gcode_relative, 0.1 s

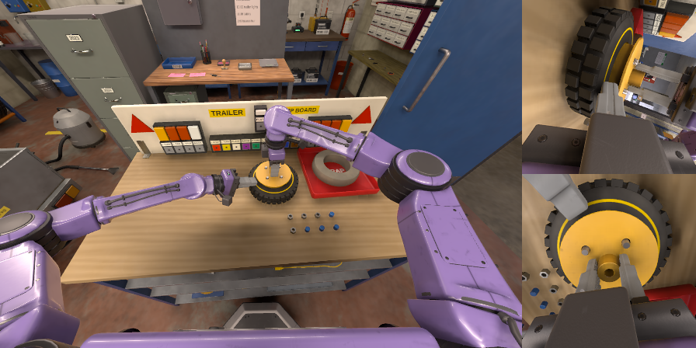R 576 -55 93, 0 0 -100, 100 7 0, 30. L 542 24 67, 38 -85 -36, 15 -33 93, 0. Base. Head -1 48. Camera 127 -1 569, 67 -1 -74, -1 -100 0

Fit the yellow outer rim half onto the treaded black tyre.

T1 G91 G1 X0.0 Y0.0 Z-5.3 A0.0 B0.0 C0.0 S0.2
T2 G91 G1 X0.0 Y0.0 Z0.0 A0.0 B0.0 C0.0 S0.1
